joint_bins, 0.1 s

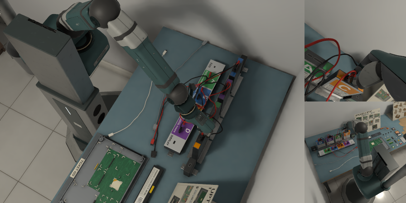R joints 100 40 95 7 -2, -37 -631 173, -2 -1 -100, -15 -99 1, 0, tips 14 37 124, 16 55 126, 6 45 63. Torso joints 686. Base. Camera -515 -780 1431, 36 28 -89, 49 -87 -7

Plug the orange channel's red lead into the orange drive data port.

128 127 129 128 128 1 128 128 128 128 128 128 128 128 128 128 128 128 128
